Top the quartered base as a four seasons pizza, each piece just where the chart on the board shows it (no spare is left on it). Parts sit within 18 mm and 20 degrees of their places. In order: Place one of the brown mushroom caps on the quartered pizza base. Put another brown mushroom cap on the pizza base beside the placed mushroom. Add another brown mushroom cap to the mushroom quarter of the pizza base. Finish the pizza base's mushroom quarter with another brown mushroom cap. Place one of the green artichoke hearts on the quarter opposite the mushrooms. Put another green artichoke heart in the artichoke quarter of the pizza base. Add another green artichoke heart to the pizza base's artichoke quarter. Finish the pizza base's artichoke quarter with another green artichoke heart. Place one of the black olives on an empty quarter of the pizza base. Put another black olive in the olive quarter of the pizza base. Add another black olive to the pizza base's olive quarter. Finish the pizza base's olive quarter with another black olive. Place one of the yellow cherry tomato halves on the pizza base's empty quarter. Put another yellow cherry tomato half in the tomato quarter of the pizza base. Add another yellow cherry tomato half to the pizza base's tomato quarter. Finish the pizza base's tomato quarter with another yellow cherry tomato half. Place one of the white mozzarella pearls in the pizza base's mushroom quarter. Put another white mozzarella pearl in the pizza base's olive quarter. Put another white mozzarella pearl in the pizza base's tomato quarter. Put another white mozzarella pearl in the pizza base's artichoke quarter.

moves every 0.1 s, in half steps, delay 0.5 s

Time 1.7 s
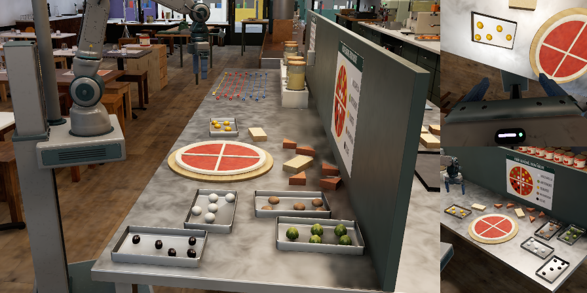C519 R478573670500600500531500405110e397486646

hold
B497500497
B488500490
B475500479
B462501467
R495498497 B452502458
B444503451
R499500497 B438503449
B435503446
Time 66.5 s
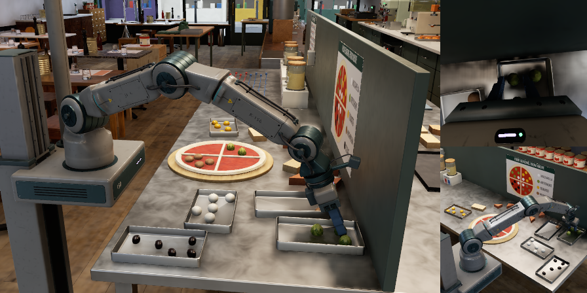C519 R572632483542591495487500401040e471543515

hold
hold
hold
hold
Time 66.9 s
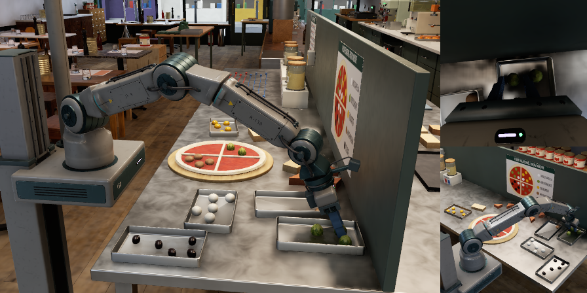C519 R572634483542591495487500401040e471544515

hold
R500480500
R498456503
R490434525
R481430550500496500500
R473444578500494500500
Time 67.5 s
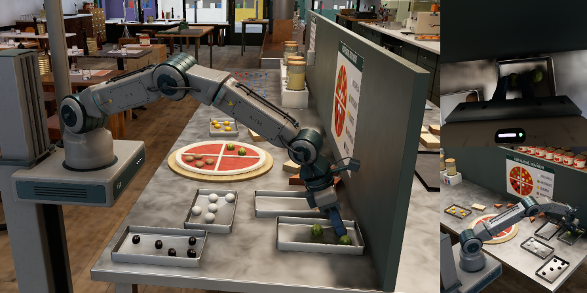C519 R572634483542591495487500401027e471544515

R466468596500494500500
R464486606500492500500
R463494608500492500500
R463500608502492501500
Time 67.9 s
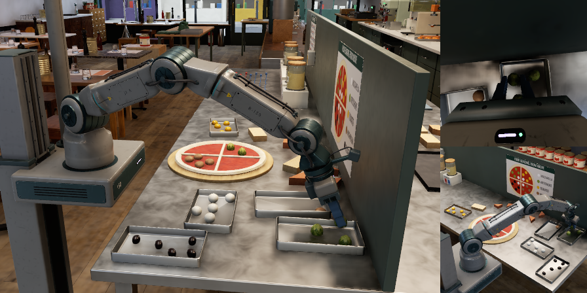C519 R571626484542591495487500401027e470538516

R462502605502492501500
R462500605500492500500
R463500608500492500500
R463500608501492503500
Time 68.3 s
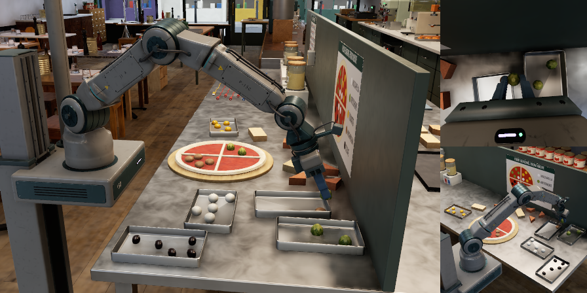C519 R565618503543590496492500400027e464522525

R464500606501492503500
R464500606500492500500
R463500608500492500500
R463500608500492500500
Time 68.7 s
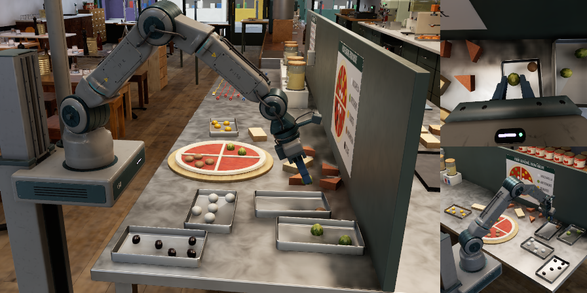C519 R557618526543590499498500400027e460513536

R464500606502492501500
R462500605502492501500
R462500605500492500500
R463500608500490500500
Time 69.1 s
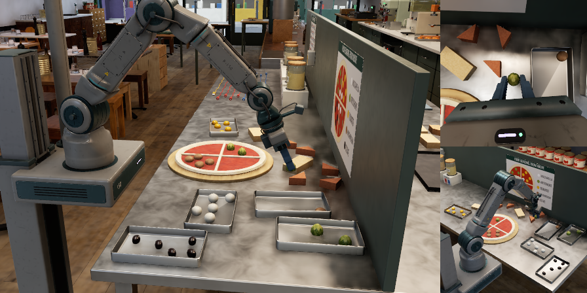C519 R550617546542591501503500400027e457506548

R463500608500490500500
R464502606500492500500
R463502608500492500500
R463510608500492500500
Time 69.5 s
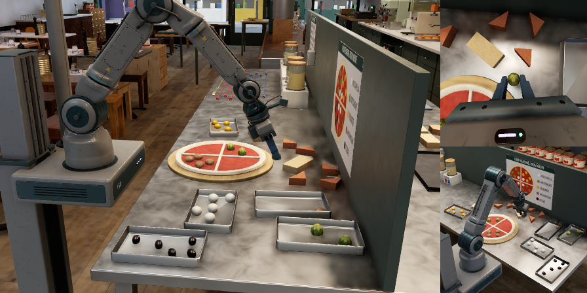C519 R542618569542591504509500400027e453502561

R466518600500494500500
R474534574500494500500
R485544548
R494544520
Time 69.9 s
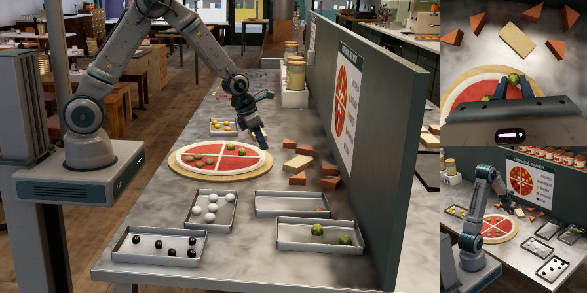C519 R534618591542590507516500401027e449500575

R497532508
R500520500
R501514498
hold
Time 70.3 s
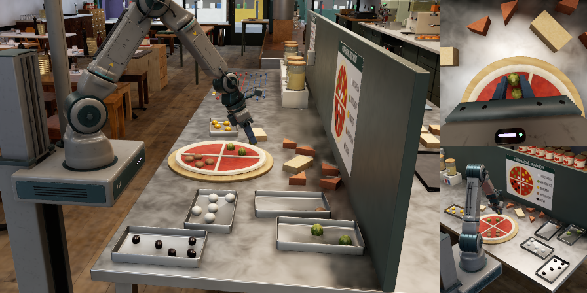C519 R527620613542590509521500402027e447502589

hold
hold
R500500500500500500506
hold
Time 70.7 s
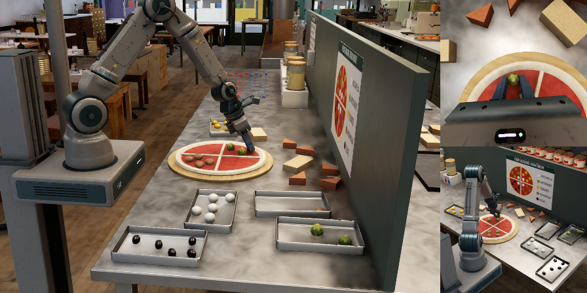C519 R525629617542590509522500402027e450506594

hold
hold
R498490499
R498470499
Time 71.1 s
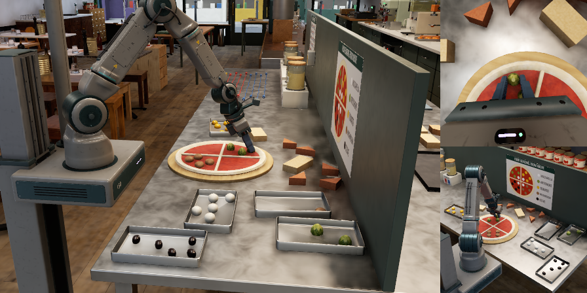C519 R526630617542590509522500402027e450506594

R503448485499500502500
R508434460501502503500
R516438431499504504500
R523460406499506504500
R528480395500506507507
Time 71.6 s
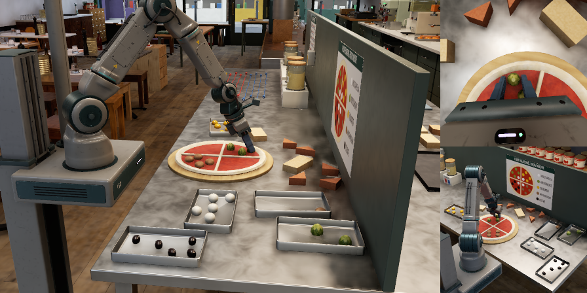C519 R526629617542590509522500402033e450506594

R528494391500506507500
R527498390500506507500
R524502390498506506500
R527504390498506506500
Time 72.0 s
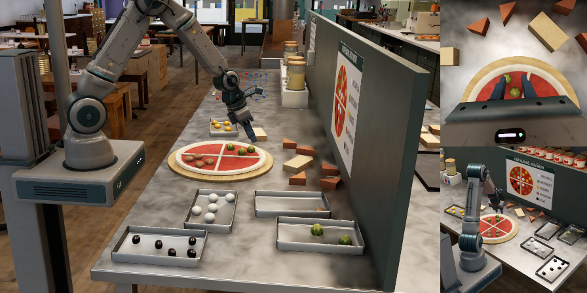C519 R527617609540591508520500402033e446500583

R527506390500506507500e520514431
R527506390501506506500
R527506390499506504500
R526506392498506506500
